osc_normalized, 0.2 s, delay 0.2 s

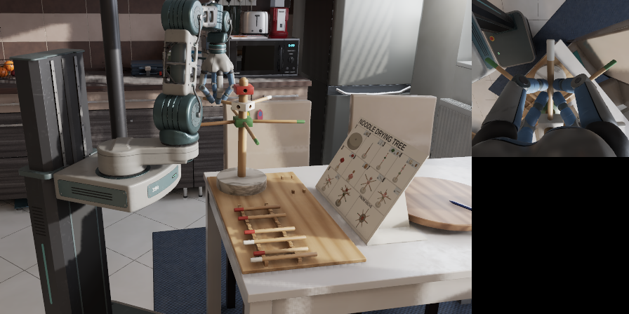R 167 414 1068, -1 0 -100, 84 55 0, 17, tips 0 -18 157, 19 0 157, 0 18 157, -18 0 156. Base. Camera 816 -1087 1439, -34 88 -34, 93 36 1

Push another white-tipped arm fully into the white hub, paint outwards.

[0.025, -0.002, 0.001, 0.000, 0.000, 0.000, 0.97, 0.000, 0.000, 0.000, 0.000, 0.000, 0.000, 0.000, 0.000, 0.000, 0.000, 0.000, 0.000, 0.000, 0.000, 0.000]
